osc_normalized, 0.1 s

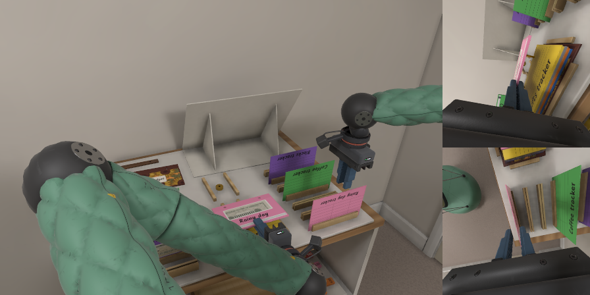R 698 -248 160, 0 0 -100, 100 1 0, 16. L 704 3 87, 100 0 -9, -9 0 -100, 3. Base. Camera 151 321 702, 80 -31 -52, -37 -93 -1

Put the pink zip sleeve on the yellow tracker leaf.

[0.000, 0.000, 0.000, 0.000, 0.000, 0.000, 0.70, 0.000, 0.000, 0.000, 0.000, 0.000, 0.000, 1.00, 0.000, 0.000, 0.000]
